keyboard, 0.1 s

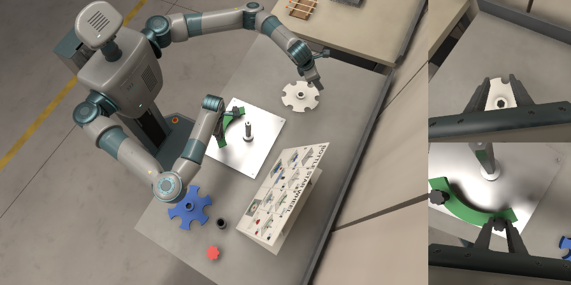R -107 1121 530, 0 100 0, -23 -1 -97, 31. L 357 1082 752, 49 87 4, 9 -1 -100, 49. Base. Camera 1204, -11 91 40, 99 12 0

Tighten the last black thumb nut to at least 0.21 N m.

R> e8 x12
